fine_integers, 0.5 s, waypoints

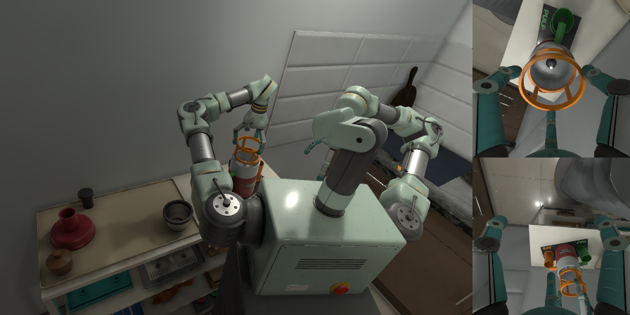R 340 -162 1147, 0 0 -100, 0 100 0, 142, tips 0 -82 147, 71 41 147, -71 41 147. L 537 58 1075, 0 0 -100, 3 100 0, 104, tips 0 61 147, 51 -30 147, -51 -30 147. Base. Camera -342 305 1672, 78 -18 -60, -10 -98 17
33952,-16162,114673,-45,-31413,-42,14210,0,-8182,14668,7071,4081,14673,-7071,4081,14674,53677,5823,107462,515,31411,22,10368,0,6137,14686,5102,-2975,14676,-5106,-2974,14671,0,0,0

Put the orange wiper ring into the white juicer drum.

33960,-16152,114673,-35,-31395,-3,14210,0,-8180,14669,7068,4079,14675,-7068,4079,14675,53704,5849,106601,546,31391,121,8875,-100,5053,14689,3414,-2142,14670,-3521,-2226,14668,-43,0,2
